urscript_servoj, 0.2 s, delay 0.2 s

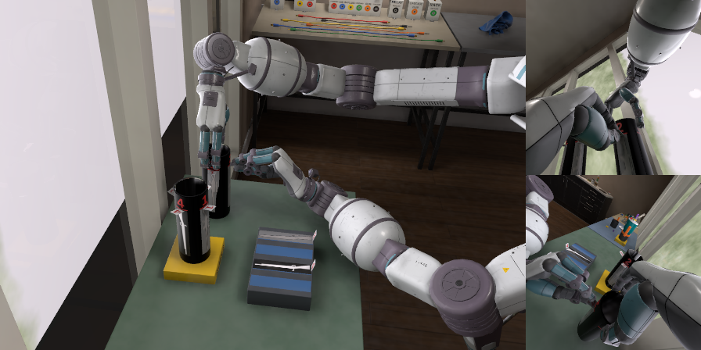R joints 96 43 -38 64 89 -92 -54, 864 -391 192, -2 0 -100, 39 92 -1, 67, tips 20 11 153, 30 99 155, 6 99 155. L joints 89 -4 -91 74 -64 -75 121, 807 -363 166, 93 -35 -11, -18 -16 -97, 0, tips 22 -51 153, 25 -67 155, 9 -56 78. Torso joints 393. Camera 1044 612 846, -24 -78 -58, -96 27 4
servoj([1.6832, 0.7566, -0.6655, 1.1227, 1.5534, -1.6001, -0.9354]) # right
rq_move(111) # right
set_thumb([0.020, 0.011, 0.153]) # right
set_index([0.030, 0.099, 0.155]) # right
set_middle([0.006, 0.099, 0.155]) # right
servoj([1.5520, -0.0734, -1.5862, 1.2914, -1.1205, -1.3032, 2.1190]) # left
rq_move(255) # left
set_thumb([0.022, -0.051, 0.153]) # left
set_index([0.025, -0.067, 0.155]) # left
set_middle([0.009, -0.056, 0.078]) # left
set_torso([0.393])

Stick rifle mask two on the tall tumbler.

servoj([1.6808, 0.7568, -0.6655, 1.1229, 1.5543, -1.5997, -0.9362]) # right
rq_move(143) # right
set_thumb([0.023, 0.027, 0.152]) # right
set_index([0.029, 0.090, 0.154]) # right
set_middle([0.006, 0.090, 0.153]) # right
servoj([1.5525, -0.0748, -1.5861, 1.2878, -1.1207, -1.3023, 2.1205]) # left
set_thumb([0.024, -0.064, 0.148]) # left
set_index([0.027, -0.055, 0.150]) # left
set_middle([0.009, -0.055, 0.078]) # left
